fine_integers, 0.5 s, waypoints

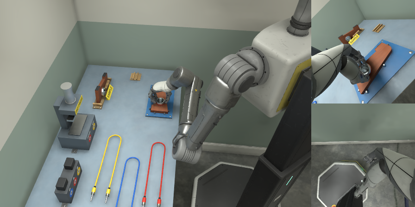R 82 -330 632, -5 72 -69, 26 -66 -70, 104, tips 9 -10 133, 25 112 135, 6 113 135, -11 113 131. L 471 247 869, 0 0 -100, -82 -57 0, 38, tips 14 -23 134, 25 -77 136, 7 -78 135, -11 -73 131. Base. Camera -371 835 1904, 58 -38 -72, -55 -83 0
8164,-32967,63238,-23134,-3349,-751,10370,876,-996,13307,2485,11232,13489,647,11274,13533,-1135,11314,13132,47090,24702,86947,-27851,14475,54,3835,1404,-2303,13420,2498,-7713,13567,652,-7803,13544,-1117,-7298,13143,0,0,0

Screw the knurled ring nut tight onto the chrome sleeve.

8114,-32930,63266,-23152,-3354,-755,10370,877,-993,13308,2491,11221,13493,655,11266,13535,-1140,11305,13136,46942,24789,86722,-18108,25708,46,2170,1500,-3881,13118,2384,-6712,13350,653,-7341,13438,-1117,-7094,13142,6,-14,-1
